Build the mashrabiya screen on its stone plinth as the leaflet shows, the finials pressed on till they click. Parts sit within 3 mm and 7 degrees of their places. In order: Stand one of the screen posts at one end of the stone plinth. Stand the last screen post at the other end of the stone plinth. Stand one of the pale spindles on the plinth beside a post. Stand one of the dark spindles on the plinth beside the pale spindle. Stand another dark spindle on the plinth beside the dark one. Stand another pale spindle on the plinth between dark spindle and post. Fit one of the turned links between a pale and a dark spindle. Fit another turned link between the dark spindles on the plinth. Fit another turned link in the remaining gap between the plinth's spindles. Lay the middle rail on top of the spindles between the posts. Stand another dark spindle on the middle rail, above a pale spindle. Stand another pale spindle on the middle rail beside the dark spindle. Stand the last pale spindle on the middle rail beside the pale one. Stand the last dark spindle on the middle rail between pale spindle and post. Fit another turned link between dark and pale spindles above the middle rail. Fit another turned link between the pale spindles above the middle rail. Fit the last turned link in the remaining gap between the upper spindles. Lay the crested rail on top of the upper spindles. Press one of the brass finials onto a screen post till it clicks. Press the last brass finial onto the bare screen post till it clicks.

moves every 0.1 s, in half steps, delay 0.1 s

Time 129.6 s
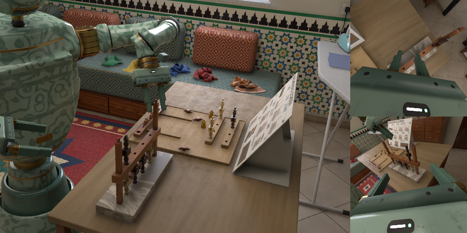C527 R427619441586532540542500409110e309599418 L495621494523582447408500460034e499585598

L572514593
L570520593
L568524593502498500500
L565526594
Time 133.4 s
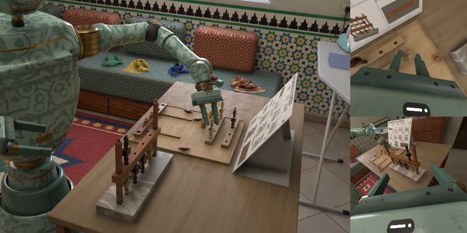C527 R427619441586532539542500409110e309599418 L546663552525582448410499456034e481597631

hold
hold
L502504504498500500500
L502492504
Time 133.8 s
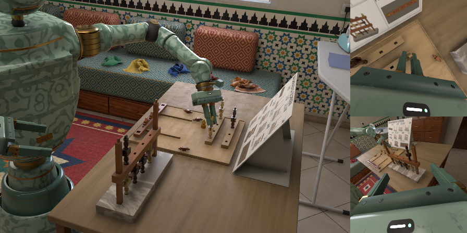C527 R427619441586532539542500409110e309599418 L546663552524582448410499456013e481597631

L500470502
L493448489
L478438468
L464438448
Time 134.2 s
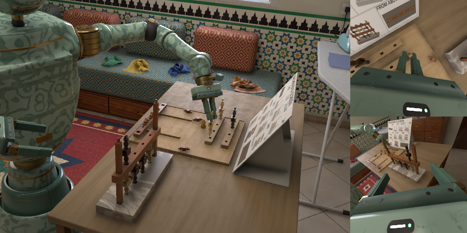C527 R427619441586532540542500409110e309599418 L544654550525581448410499456013e480597632

L452440433502502500500
L446446425
L441452422
L437458420500502502500
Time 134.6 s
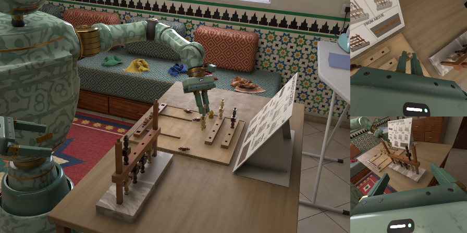C527 R427619441586532540542500409110e309599418 L534642535525582448410500456013e481596631

L435462419
L433466419e561472415
L433470419
L431470421
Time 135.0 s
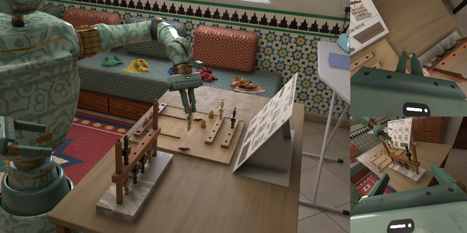C527 R427619441586532539542500409110e309599418 L520634517524582449410500457013e487593623

L427474421
L427476421498500500500
L425480422e546454370
L425486422498500498500
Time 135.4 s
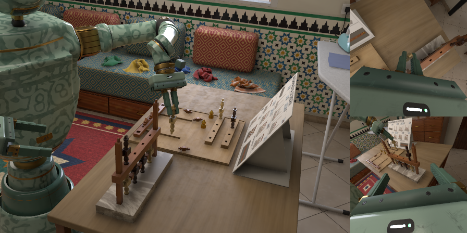C527 R427619441586532539542500409110e309599418 L505628500524582449410500457013e495589609

L423492422498500498500
L423502424498498500500
L424508426
L433512439
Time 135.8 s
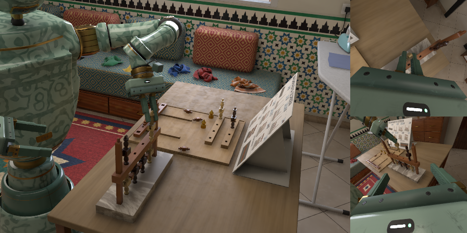C527 R427619441586532539542500409110e309599418 L488627483526582449410500456013e501583589

L449510455e493476376
L471506475e490480405
L489504491e493490432
hold
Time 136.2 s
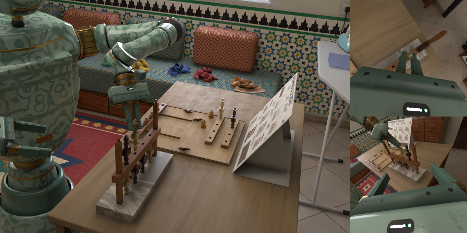C527 R427619441586532540542500409110e309600418 L479628474526582449410501456013e501580573

hold
L503502506500498500500
L502502504
hold
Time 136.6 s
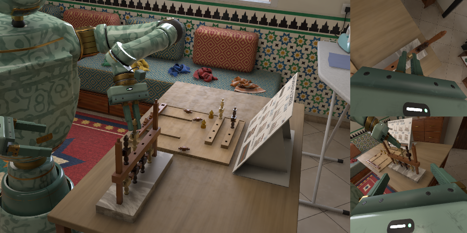C527 R427619441586532540542500409110e309600418 L479628474526582449411500455013e501580572

L503504506500504500500
L503510508500510500500
L503516508500512502500
L503520506
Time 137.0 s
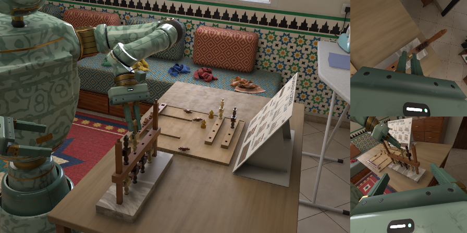C527 R427619441586532539542500409110e309600418 L479629474524582448409500459013e501581573

L502522504
L500522504
L500518504
hold
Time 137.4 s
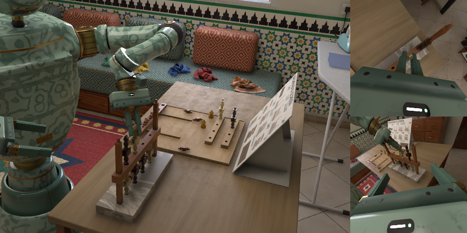C527 R427619441586532540542500409110e309600418 L479633474522582448408500461013e502584574

hold
hold
hold
L503504506500500500521
hold
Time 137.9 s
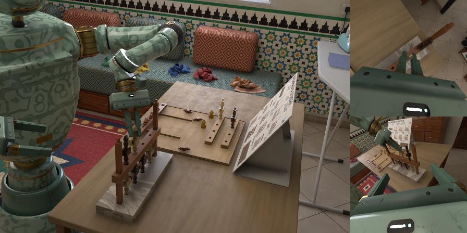C527 R427619441586532539542500409110e309600418 L479634474522582447408500461013e502584573

hold
hold
L501498506
L498482514
L495466529
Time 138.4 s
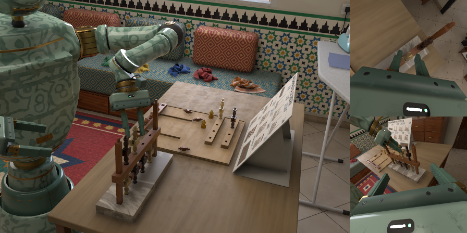C527 R427619441586532540542500409110e309600418 L479634474522582448408500461034e502584574

L505456546
L523452560502498500500
L542454576502496502500
L558456586502494502500
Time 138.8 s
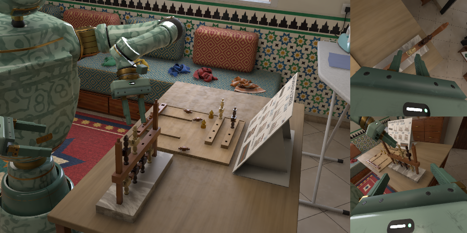C527 R427619441586532540542500409110e309600418 L480625482523582448408500460034e501581582

L568464591502494502500
L572474591502494500500e486496554
L576486590498494498500e482506556
L580498590496494496500e480514553
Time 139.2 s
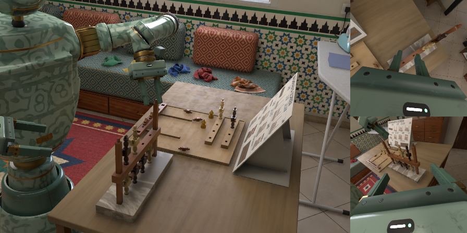C527 R427619441586532540542500409110e309600418 L492617499524583449410500457034e497583604

L580510592496492496500e477520549
L578514590494492497500
L572520593496492496500
L569524595496492498500
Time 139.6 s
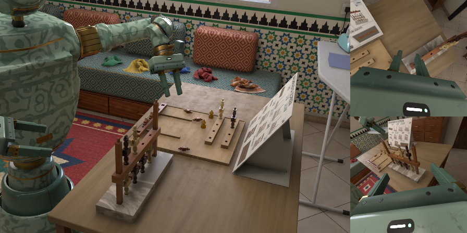C527 R427619441586532540542500409110e309600418 L508618517528580447412500452034e487591624

L565530598498490498500
L563532598498490498500
L559534598500488500500
L555536601500488500500
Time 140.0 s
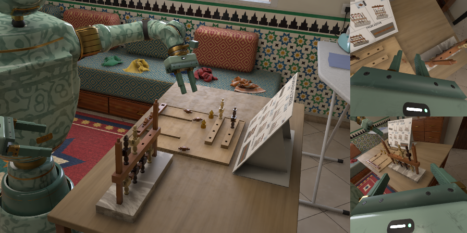C527 R427619441586532540542500409110e309600418 L522623536533578446415499447034e475598637

L551538601502490500500
Re492506505 L549540603502490502500e485510510
L549540601504490504500e492510505
L549540603504490502500e494504503
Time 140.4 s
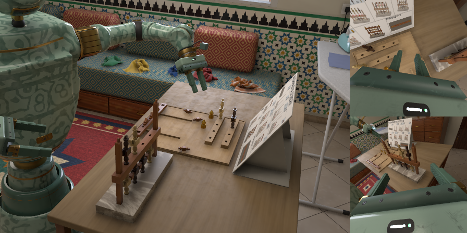C527 R427619441586532540542500409110e309600418 L532630557537578449420499441034e465602644

L546542604504490504500e496498502
L545540602504490504500e496498502
L547546599504492504500e506496497
L551552597504492504500e510496495
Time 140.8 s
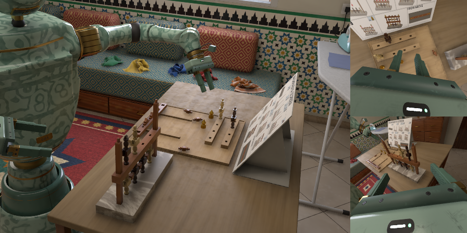C527 R427619441586532540542500409110e309600418 L541637575538580453423499436034e460604646

Re492500503 L552558587502490504500e517496488
L552562575502490502500e523496487
L546556551502492500500e527496485
L535546530502494500500
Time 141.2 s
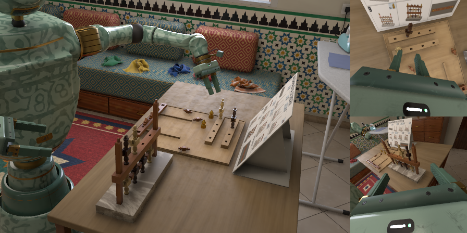C527 R427619441586532539542500409110e309599418 L552649595540581458428499430034e462604645

L522526514
L509512507
hold
hold
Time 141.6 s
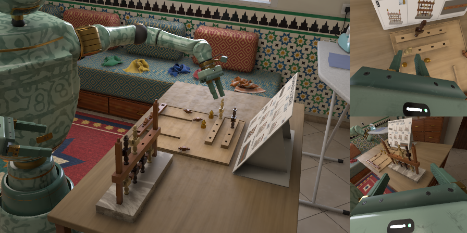C527 R427619441586532539542500409110e309599418 L557655599541582460430500428034e465604643

L513522493498498502500
L520540484
L524546481
L521540486
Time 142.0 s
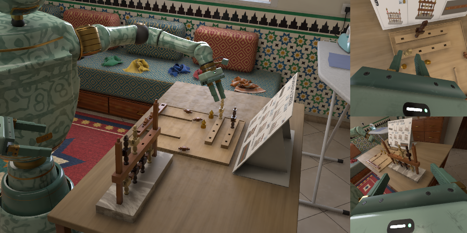C527 R427619441586532539542500409110e309599418 L558658597541582460431499428034e467604642

L513526495
hold
L504506504
hold
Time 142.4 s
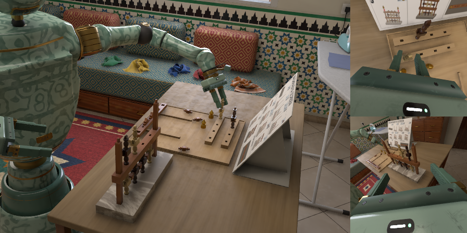C527 R427619441586532540542500409110e309599418 L561663595541582460431499427034e471603639

hold
hold
L504506504500500500466
hold
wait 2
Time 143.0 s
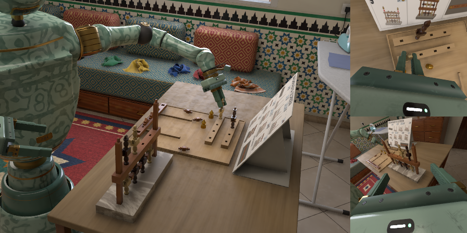C527 R427619441586532539542500409110e309599418 L561662594542582460431500427013e471603639

L502494504
L502472502
L495454490
L485446469e494498505
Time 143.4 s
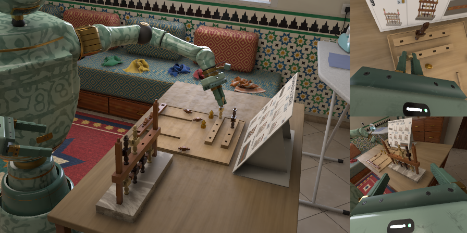C527 R427619441586532540542500409110e309599418 L561660594542582460431500427013e470603640

L472448445
L464454427
L457462416500500502500
L454466410
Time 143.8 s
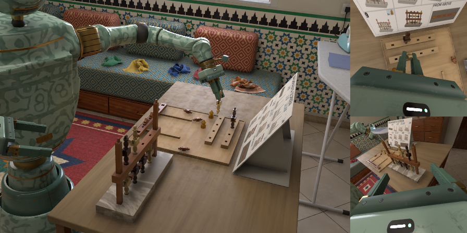C527 R427619441586532540542500409110e309599418 L555648583542582460431500427013e467603642

L452472411
L452474411e537488472
L452476411
L452476411500500500500
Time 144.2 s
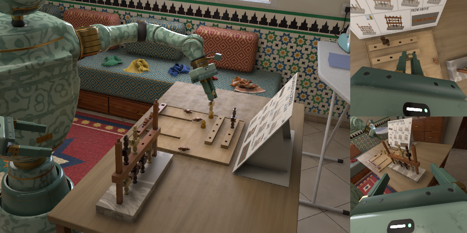C527 R427619441586532540542500409110e309599418 L544642564541582461432500427013e469601641

L450480411
L448480409
L448480411
L448480411
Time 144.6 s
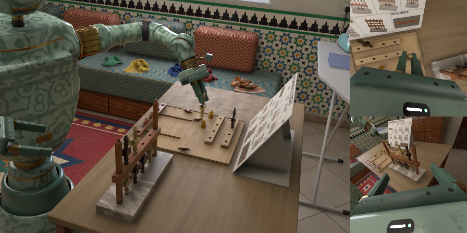C527 R427619441586532539542500409110e309599418 L535637547542582461432500427013e476598635

L446480411
L446482413e578454399
L444482414e574448387
L443482416e567446378
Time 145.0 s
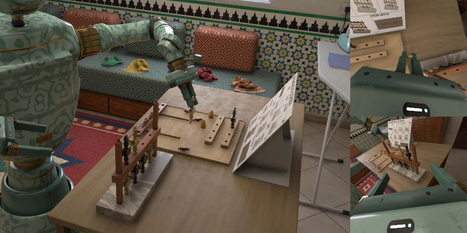C527 R427619441586532539542500409110e309599418 L522632526541582462432500427013e487593624

L439484416e562444370
L437486418
L431488425
L422494430
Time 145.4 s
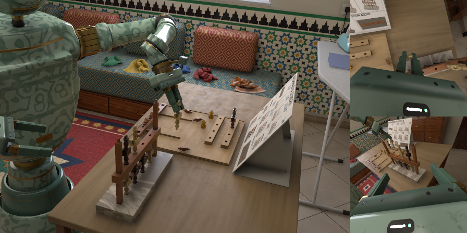C527 R427619441586532539542500409110e309599418 L511628510542582462432500427013e496585607

L419500438
L418504447
L427508458498502500500
L443508472e498472386
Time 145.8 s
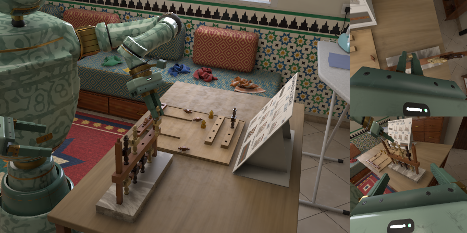C527 R427619441586532539542500409110e309599418 L493627493542582462432501427013e500579587

L464506486
L486504498
hold
hold
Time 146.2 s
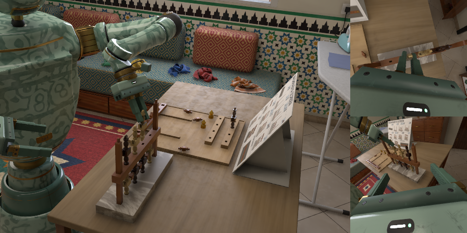C527 R427619441586532539542500409110e309599418 L484628488542582461431500427013e500577578

hold
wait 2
L505500506
hold
hold
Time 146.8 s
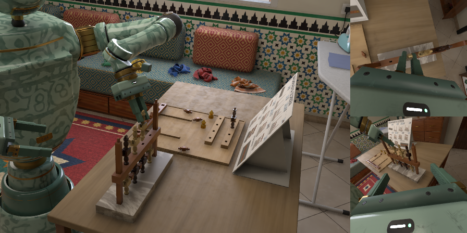C527 R427619441586532540542500409110e309599418 L484628489542582461431500427013e500577578

hold
L502508504500496500500
L502514504500494498500
L502520504
L503522506500498500500
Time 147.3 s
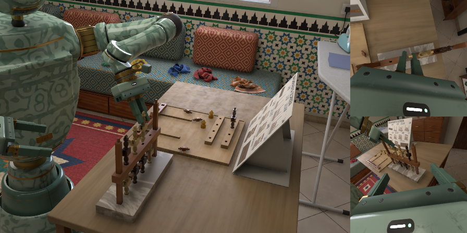C527 R427619441586532539542500409110e309599418 L484629488543582462433501425013e500577577

L503522506
L503522506
hold
L500508504
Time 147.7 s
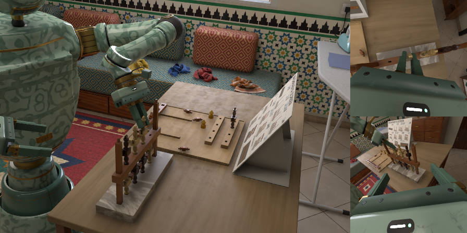C527 R427619441586532539542500409110e309599418 L484634489543582462434501425013e501579576

hold
hold
L503502506500500500521
hold
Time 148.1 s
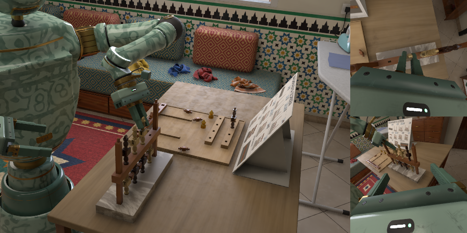C527 R427619441586532539542500409110e309599418 L484634489543582462434501425013e501579576

hold
L502502504
hold
L497490508
L488472517
